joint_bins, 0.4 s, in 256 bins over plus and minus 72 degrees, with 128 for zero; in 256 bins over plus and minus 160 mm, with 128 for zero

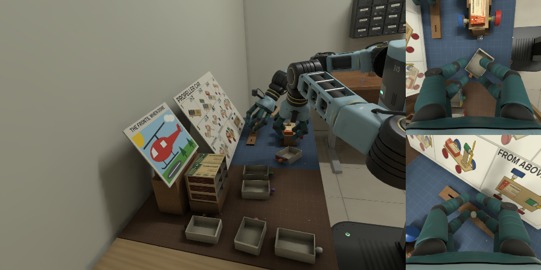R joints 79 48 -85 111 -119 51 -58, 560 -73 50, 54 43 -72, 61 -79 0, 8, tips 19 -12 131, 19 12 131, -19 13 132, -19 -13 132. L joints 81 59 -69 127 -86 79 -114, 413 113 106, 16 -37 -91, -98 0 -17, 19, tips 18 18 131, 19 -18 131, -19 -17 131, -19 18 131. Torso joints 564. Base. Camera 407 847 450, 35 -84 -41, -94 -32 -14

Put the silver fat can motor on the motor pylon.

142 112 130 121 145 181 175 18 128 128 128 128 128 128 128 128 128 128 128 128 130 118 127 125 126 130 135 17 128 124 128 128 131 128 128 132 128 128 125 128 128 128 128 128
